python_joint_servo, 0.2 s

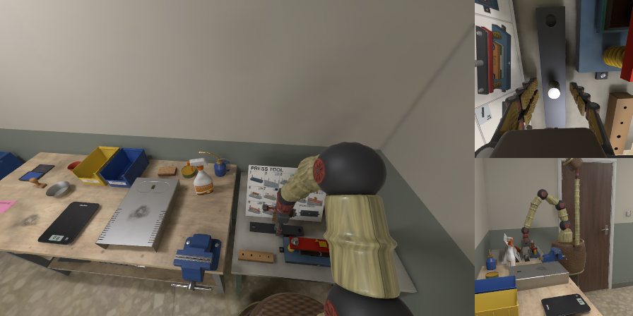R joints -1 13 35 109 -1 23 94, 483 4 878, 0 0 -100, -100 5 0, 64. Torso joints 255. Base. Camera 62 196 1752, 73 3 -68, 5 -100 0
arm.servo_j([-0.010, 0.232, 0.608, 1.898, -0.010, 0.396, 1.639])
arm.gripper.move(0.064)
torso.move(0.255)
base.move(0.000, 0.000, 0.000)

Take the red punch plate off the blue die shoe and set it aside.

arm.servo_j([-0.007, 0.158, 0.566, 1.928, -0.008, 0.484, 1.635])
